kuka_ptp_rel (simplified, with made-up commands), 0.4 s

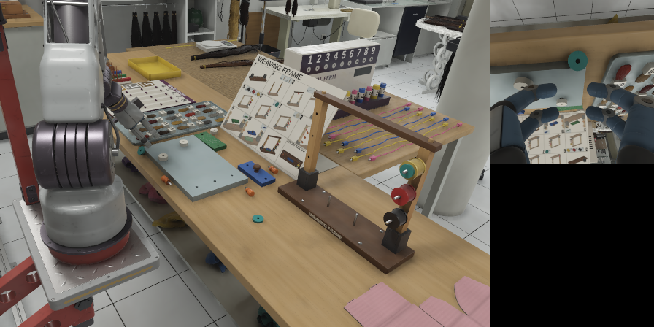R joints -67 31 132 -89 32 62, 572 376 62, 58 2 -82, 2 100 4, 38, tips 19 -27 131, 18 27 131, -18 27 131, -18 -27 130. Torso joints 440. Base. Camera 119 -678 648, 54 67 -51, 81 -59 8

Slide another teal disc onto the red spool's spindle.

PTP_REL {A1 0.22, A2 4.41, A3 -2.68, A4 2.00, A5 -2.89, A6 -2.65}
GRIP(37.6)
